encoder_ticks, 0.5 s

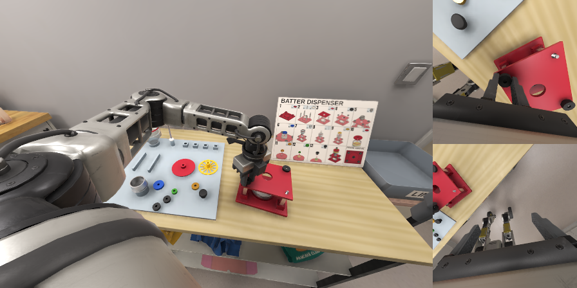R joints 116 48 -93 115 -67 97 -112, 365 -172 330, 0 0 -100, 0 -100 0, 110. L joints 80 44 -92 108 -99 84 134, 417 164 119, 0 0 -100, 94 -34 0, 26. Torso joints 468. Base. Head 39 39. Camera 107 54 532, 60 49 -63, 63 -78 0
3370,2595,987,3360,1284,3152,776,110,2961,2547,1000,3272,917,2998,3577,26,468,0,0,2048,2490,2492

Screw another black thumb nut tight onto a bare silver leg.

3371,2594,988,3359,1285,3154,776,110,2990,2544,967,3270,936,2982,2856,16,467,0,0,2048,2490,2492
